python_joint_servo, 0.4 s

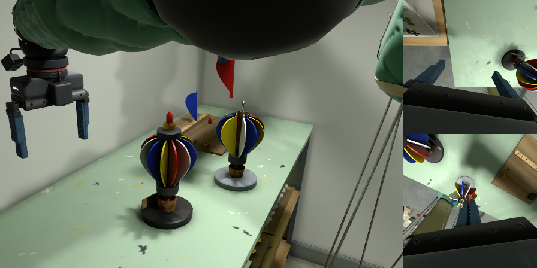R joints 102 21 -111 117 93 -72 38, 594 67 388, -2 -3 -100, 82 -57 0, 3. L joints -4 81 -9 112 77 -82 23, 579 622 291, -1 0 -100, 0 -100 0, 110. Torso joints 928. Base. Camera 14 948 547, 55 -76 -35, -80 -60 6
right.servo_j([1.772, 0.367, -1.937, 2.040, 1.629, -1.255, 0.668])
right.gripper.move(0.003)
left.servo_j([-0.063, 1.408, -0.150, 1.946, 1.337, -1.433, 0.395])
left.gripper.move(0.110)
torso.move(0.928)
base.move(0.000, 0.000, 0.000)

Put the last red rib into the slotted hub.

right.servo_j([1.710, 0.206, -1.958, 2.070, 1.526, -1.205, 0.498])
right.gripper.move(0.000)
left.servo_j([-0.059, 1.404, -0.153, 1.947, 1.333, -1.435, 0.396])
torso.move(0.929)
